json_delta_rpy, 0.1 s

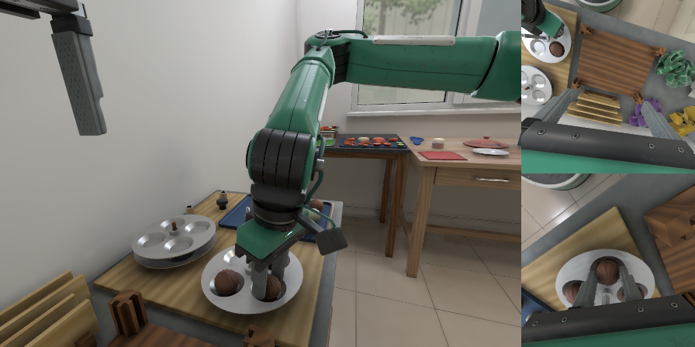R 536 -3 880, 15 -8 -99, 44 90 0, 36. L 639 206 1152, 0 0 -100, 0 100 0, 110. Base. Camera 449 302 1164, 27 -91 -31, -96 -27 -5

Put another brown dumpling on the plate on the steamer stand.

{"right": {"rotation": {"roll": 0.0, "pitch": -0.2, "yaw": 0.0}, "grip": 0.32}}
